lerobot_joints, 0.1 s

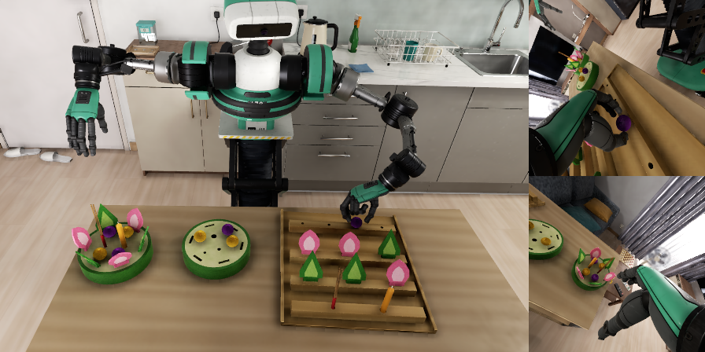R joints 101 107 -71 121 -88 75 -165, 392 -438 1092, 0 0 -100, 100 0 0, 96, tips 15 -12 123, 21 106 124, 4 106 125, -13 107 122, -28 104 102. L joints 45 67 -39 94 108 -78 -90, 472 303 888, 21 -3 -98, 18 98 0, 37, tips 15 -21 124, 23 -73 125, 7 -73 125, -10 -40 66, -21 -39 60. Torso joints 244. Base. Camera 1265 -19 1630, -80 4 -60, 2 100 3
{"right_j1.pos": 101.4, "right_j2.pos": 107.1, "right_j3.pos": -70.9, "right_j4.pos": 121.0, "right_j5.pos": -88.3, "right_j6.pos": 74.8, "right_j7.pos": -164.7, "right_grip.pos": 100, "right_thumb_x.pos": 14.9, "right_thumb_y.pos": -12.0, "right_thumb_z.pos": 123.1, "right_index_x.pos": 21.1, "right_index_y.pos": 105.6, "right_index_z.pos": 124.2, "right_middle_x.pos": 3.9, "right_middle_y.pos": 106.3, "right_middle_z.pos": 125.3, "right_ring_x.pos": -12.5, "right_ring_y.pos": 106.7, "right_ring_z.pos": 121.6, "right_little_x.pos": -28.1, "right_little_y.pos": 104.4, "right_little_z.pos": 102.2, "left_j1.pos": 45.3, "left_j2.pos": 67.4, "left_j3.pos": -38.8, "left_j4.pos": 94.2, "left_j5.pos": 108.3, "left_j6.pos": -78.0, "left_j7.pos": -89.6, "left_grip.pos": 39, "left_thumb_x.pos": 15.1, "left_thumb_y.pos": -20.6, "left_thumb_z.pos": 124.3, "left_index_x.pos": 23.3, "left_index_y.pos": -72.8, "left_index_z.pos": 125.3, "left_middle_x.pos": 6.7, "left_middle_y.pos": -72.9, "left_middle_z.pos": 125.0, "left_ring_x.pos": -9.5, "left_ring_y.pos": -39.8, "left_ring_z.pos": 65.6, "left_little_x.pos": -21.2, "left_little_y.pos": -38.7, "left_little_z.pos": 59.8, "t1.pos": 244.5, "forward.pos": 0.0, "left.pos": 0.0, "turn_left.pos": 0.0}

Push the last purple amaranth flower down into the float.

{"right_j1.pos": 101.4, "right_j2.pos": 107.1, "right_j3.pos": -70.9, "right_j4.pos": 121.0, "right_j5.pos": -88.3, "right_j6.pos": 74.7, "right_j7.pos": -164.8, "right_grip.pos": 100, "right_thumb_x.pos": 14.9, "right_thumb_y.pos": -12.0, "right_thumb_z.pos": 123.1, "right_index_x.pos": 21.1, "right_index_y.pos": 105.6, "right_index_z.pos": 124.3, "right_middle_x.pos": 3.9, "right_middle_y.pos": 106.3, "right_middle_z.pos": 125.3, "right_ring_x.pos": -12.6, "right_ring_y.pos": 106.7, "right_ring_z.pos": 121.6, "right_little_x.pos": -28.2, "right_little_y.pos": 104.3, "right_little_z.pos": 102.2, "left_j1.pos": 44.3, "left_j2.pos": 67.0, "left_j3.pos": -39.1, "left_j4.pos": 93.7, "left_j5.pos": 107.8, "left_j6.pos": -77.1, "left_j7.pos": -90.6, "left_grip.pos": 30, "left_thumb_x.pos": 15.1, "left_thumb_y.pos": -23.7, "left_thumb_z.pos": 124.3, "left_index_x.pos": 23.3, "left_index_y.pos": -67.8, "left_index_z.pos": 125.3, "left_middle_x.pos": 6.7, "left_middle_y.pos": -67.9, "left_middle_z.pos": 125.0, "left_ring_x.pos": -9.5, "left_ring_y.pos": -39.8, "left_ring_z.pos": 65.5, "left_little_x.pos": -21.3, "left_little_y.pos": -39.0, "left_little_z.pos": 59.4, "t1.pos": 244.5, "forward.pos": 0.0, "left.pos": 0.0, "turn_left.pos": 0.0}
